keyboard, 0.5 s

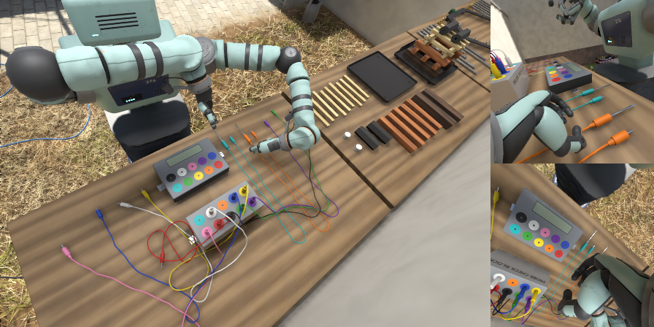R -13 547 395, 47 40 -78, 6 87 48, 11, tips 14 23 90, 14 56 92, 5 36 62. L 142 734 467, -34 81 48, 81 0 58, 10, tips 14 -23 91, 15 -56 92, 5 -36 62. Base. Camera 1584, 12 88 46, 99 -14 0

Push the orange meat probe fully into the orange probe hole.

R> s1 x1 L> a2 s2
